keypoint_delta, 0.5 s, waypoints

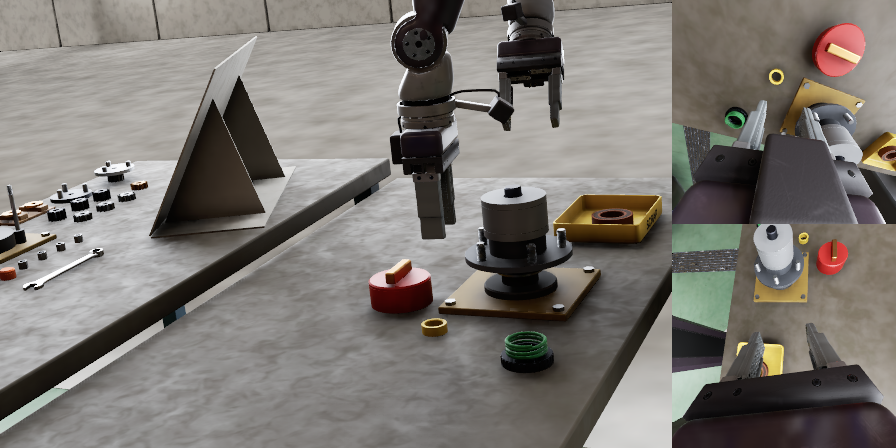R 248 330 1631, -17 77 -62, -96 0 26, 60. L 79 383 1323, 0 100 1, 31 -1 95, 48. Base. Camera 520, -3 27 96, 99 12 0

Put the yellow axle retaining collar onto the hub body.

R500500500500500500500500500 L481591484497501499497500499 B500500500
